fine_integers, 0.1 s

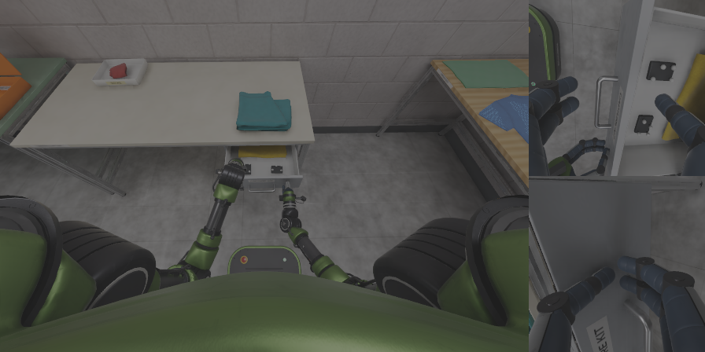R 494 -117 681, 82 0 -58, -58 0 -82, 3, tips 0 -10 145, 12 9 147, -12 10 147. L 480 116 802, 17 1 -99, 98 5 17, 80, tips 0 50 146, 12 -48 146, -12 -47 146. Base. Head 0 62. Camera 95 0 1545, 47 0 -88, 0 -100 0
49371,-11709,68067,-16460,16432,-8538,287,0,-1043,14523,1152,944,14661,-1151,964,14670,47964,11591,80202,20782,21918,1809,8008,0,4950,14550,1151,-4792,14622,-1151,-4743,14610,0,0,0,-9,10826

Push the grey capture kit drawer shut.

52115,-11625,68089,-16440,16439,-8544,777,0,-1489,14743,1152,922,14696,-1152,938,14633,47977,11589,80190,20783,21918,1802,8058,0,4964,14545,1151,-4828,14622,-1151,-4712,14607,-4,16,0,-19,10825
